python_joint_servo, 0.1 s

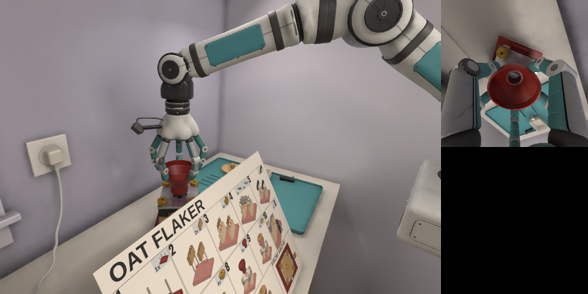R joints -31 48 63 1 69 106, 640 357 971, -1 1 -100, 26 -97 -1, 91, tips 0 -54 147, 50 -16 147, 31 43 147, -31 44 146, -51 -17 147. Torso joints 661. Base. Camera 166 722 1259, 62 -70 -36, -73 -68 4
arm.servo_j([-0.545, 0.837, 1.107, 0.015, 1.199, 1.852])
arm.gripper.move(0.091)
arm.move_thumb(0.000, -0.054, 0.147)
arm.move_index(0.050, -0.016, 0.147)
arm.move_middle(0.031, 0.043, 0.147)
arm.move_ring(-0.031, 0.044, 0.146)
arm.move_little(-0.051, -0.017, 0.147)
torso.move(0.661)
base.move(0.000, 0.000, 0.000)

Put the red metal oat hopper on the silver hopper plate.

arm.servo_j([-0.544, 0.839, 1.111, 0.015, 1.192, 1.851])
arm.gripper.move(0.076)
arm.move_thumb(0.000, -0.045, 0.146)
arm.move_index(0.038, -0.012, 0.145)
arm.move_middle(0.024, 0.033, 0.145)
arm.move_ring(-0.023, 0.032, 0.145)
arm.move_little(-0.039, -0.013, 0.145)
